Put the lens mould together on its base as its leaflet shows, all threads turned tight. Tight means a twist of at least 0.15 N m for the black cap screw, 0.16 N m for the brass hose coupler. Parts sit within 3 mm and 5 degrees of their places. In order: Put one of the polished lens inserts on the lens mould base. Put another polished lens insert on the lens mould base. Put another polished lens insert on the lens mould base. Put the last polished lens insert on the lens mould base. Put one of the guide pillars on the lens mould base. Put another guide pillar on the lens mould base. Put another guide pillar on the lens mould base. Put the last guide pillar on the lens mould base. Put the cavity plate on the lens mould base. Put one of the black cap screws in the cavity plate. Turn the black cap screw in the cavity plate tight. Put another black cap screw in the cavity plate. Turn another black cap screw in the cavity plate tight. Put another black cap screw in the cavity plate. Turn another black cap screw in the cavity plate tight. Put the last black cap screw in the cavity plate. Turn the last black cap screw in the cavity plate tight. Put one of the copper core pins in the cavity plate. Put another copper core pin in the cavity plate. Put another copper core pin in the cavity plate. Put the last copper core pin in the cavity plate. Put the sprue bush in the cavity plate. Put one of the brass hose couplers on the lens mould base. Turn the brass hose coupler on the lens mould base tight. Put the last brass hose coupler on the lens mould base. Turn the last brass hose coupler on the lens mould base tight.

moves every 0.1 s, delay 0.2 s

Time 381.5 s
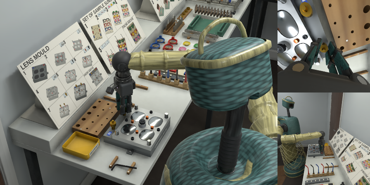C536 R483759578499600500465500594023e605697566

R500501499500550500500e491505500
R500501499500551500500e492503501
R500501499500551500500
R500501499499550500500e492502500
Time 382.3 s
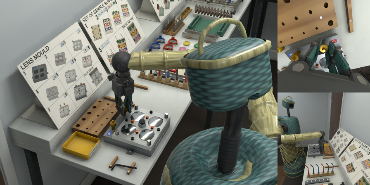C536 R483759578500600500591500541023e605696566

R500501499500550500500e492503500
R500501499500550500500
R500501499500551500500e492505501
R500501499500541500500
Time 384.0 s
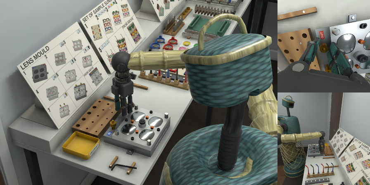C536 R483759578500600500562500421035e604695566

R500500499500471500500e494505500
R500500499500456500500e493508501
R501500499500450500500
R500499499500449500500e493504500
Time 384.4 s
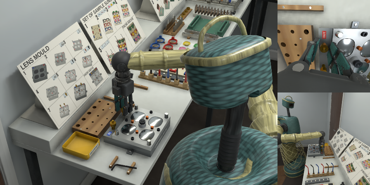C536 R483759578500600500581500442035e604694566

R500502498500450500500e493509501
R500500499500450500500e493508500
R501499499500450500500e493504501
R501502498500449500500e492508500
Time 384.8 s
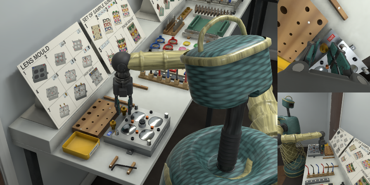C536 R482759578500600500599500513035e604696566

R499499500500449500500e492504501
R500502498500450500500e492507500
R500498499501450501500e493504501
R501501498501450500500e493508500
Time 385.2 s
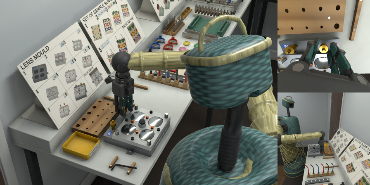C536 R483759578500600500563500578035e604696566

R500499499500450500500
R500502498500449500500e492507501
R500498500500449500500e491507501
R501501499500450500500
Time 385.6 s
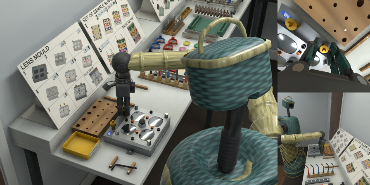C536 R483759578500600500493500600035e605696566

R500503499500450500500e492506500
R500500499501450500500e494506500
R500499498500450500500e493507501
R500498499500450500500e493505500
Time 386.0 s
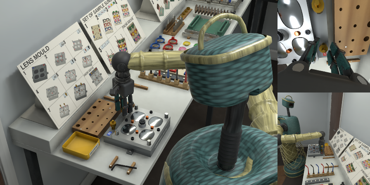C536 R483760578500600500426500568035e605696566

R500502499500449500500
R500503499500449500500
R500498500500450501500
R501500498500450500500
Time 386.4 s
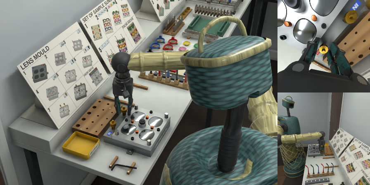C536 R483760578500600500400500499035e604697566

R500500499500450500500e492514501
R500500499500450500500e494518501
R501502499500454500500e494513501
R500500499500472501500
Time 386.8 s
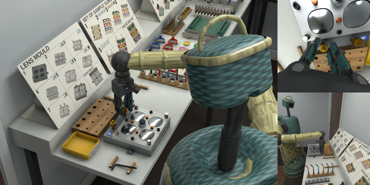C536 R482759578500600500428500431035e604696566

hold
R500501498500499500500
R500500499500500500465
hold
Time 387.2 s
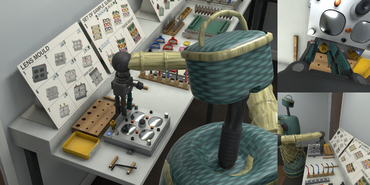C536 R483759578499600500455500411035e605698566

hold
hold
R501500499500505500500
R501500499500523500500e493503500
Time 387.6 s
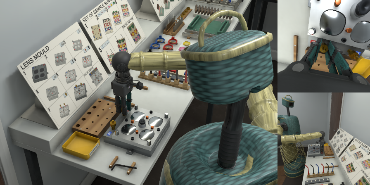C536 R483759578500600500455500411023e605698566

R501500499500542499500e493503500
R500500498500550499500e491505501
R500500498500551500500e492504500
R500500498501551500500e492503501
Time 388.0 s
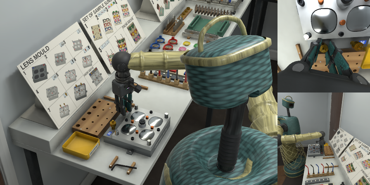C536 R483759578500600500422500437023e605697566

R500500498500551500500
R500500498500550500500e492503500
R500500498500550500500e492505500
R500500499500551500500e492506501
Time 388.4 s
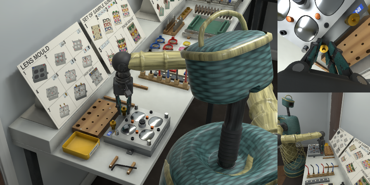C536 R483759578499600500400499508023e605697566

R500500498500551500500
R500500498500551500500e492504500
R500500499499551500500
R500500499499550500500e492506501
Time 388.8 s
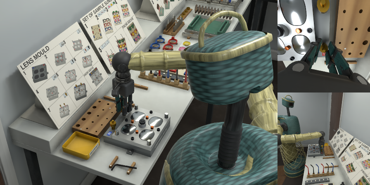C536 R483759578500600501433499574023e605696566

R499500499500550500500e491505500
R499500499500551500500e491504501
R499500499500551500500e492505500
R499500499500551500500e492503501
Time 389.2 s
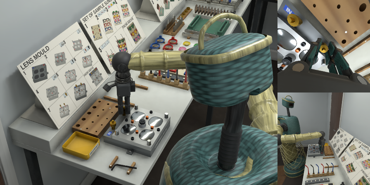C536 R483759578500600500502500600023e605696566

R500500499500551500500
R499500499500551500500e492502500
R500500499500551500500e493505500
R500500499500551500500e492506501
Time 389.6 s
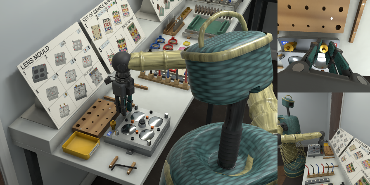C536 R483759578500600500570500571023e605695566

R500500499500551500500
R500500499500550500500e492503500
R500500499500550500500e493505500
R500500499500550500500e492505501
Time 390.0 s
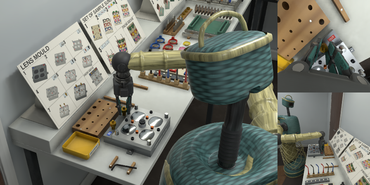C536 R483759578500600500600500503023e605695566

R500500499500543500500
R500500499500534500500e492504500
R500501499500525500500
R500500499500518500500
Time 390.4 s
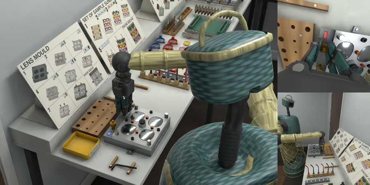C536 R483759578500600500581500441023e605695566

R500500499500513500500
R500500499501509500500e491507501
R500500499500506500500
hold
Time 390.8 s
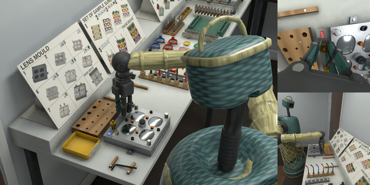C536 R483759578500600500565500424023e604694566

hold
hold
R500500499500501500512
hold
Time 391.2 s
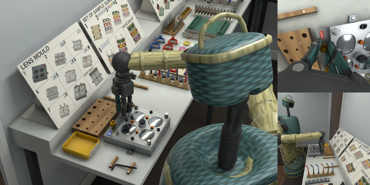C536 R483759578500600500562500422023e605695566

hold
hold
hold
hold
R500485499
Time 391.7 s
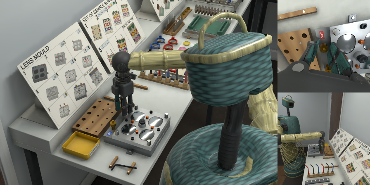C536 R483759578500600500562500421035e605695566

R501468498e495488499
R506456496e498486499
R512455493e502486499
R516454492e507482498
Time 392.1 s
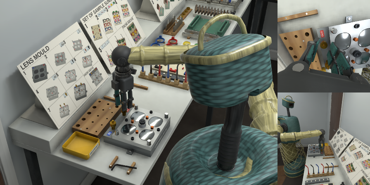C536 R483751578500600500562500421035e605691566

R518458491500500500540e509483497
R515465492500500500540e505489498
R510474494500500499540e501493499
R505488497500500499529
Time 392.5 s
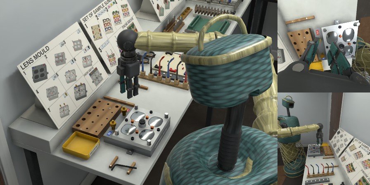C536 R490732575499600500562501421041e611683565

R501497498
hold
hold
hold
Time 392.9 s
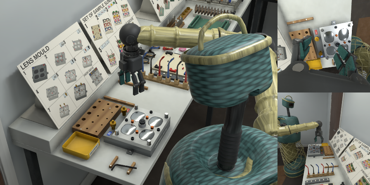C536 R492727574500600500562500421080e613680564

hold
hold
hold
hold
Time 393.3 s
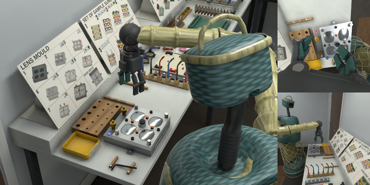C536 R492727574500600500562500421080e613680564

hold
hold
hold
hold
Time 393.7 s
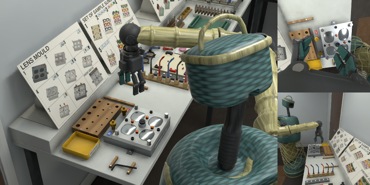C536 R492727574500600500562500421080e613680564

done
